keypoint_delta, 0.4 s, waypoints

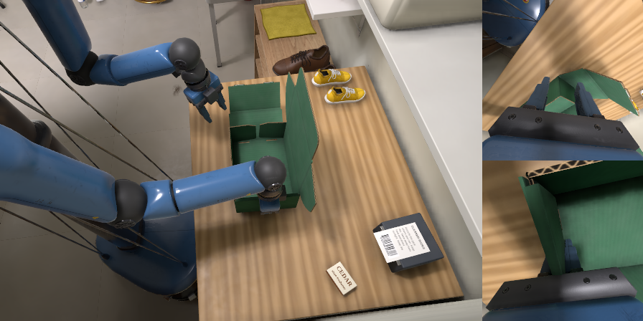R 38 846 304, 0 100 0, -8 0 100, 14. L -112 740 572, 21 98 -3, 73 -14 67, 50. Base. Camera 868, -4 88 48, 100 4 0

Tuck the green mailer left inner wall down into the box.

R500504500500500504500500495 L489505547491503511512496481 B500500500
